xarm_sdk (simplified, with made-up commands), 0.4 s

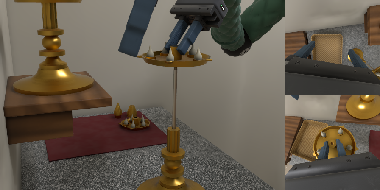R 665 -102 1116, 59 33 -74, 48 -87 0, 25. L 803 142 1154, 35 5 -93, -19 -97 -13, 110. Base. Camera 876 545 1205, -20 -94 -27, -98 21 0
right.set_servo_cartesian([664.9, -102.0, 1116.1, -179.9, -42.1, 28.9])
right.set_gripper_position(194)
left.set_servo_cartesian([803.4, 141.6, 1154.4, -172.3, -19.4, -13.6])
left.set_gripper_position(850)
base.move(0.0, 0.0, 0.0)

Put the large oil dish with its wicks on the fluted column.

right.set_servo_cartesian([663.9, -102.2, 1107.2, -179.7, -42.5, 28.8])
right.set_gripper_position(0)
left.set_servo_cartesian([803.2, 141.4, 1154.6, -172.2, -19.5, -13.6])
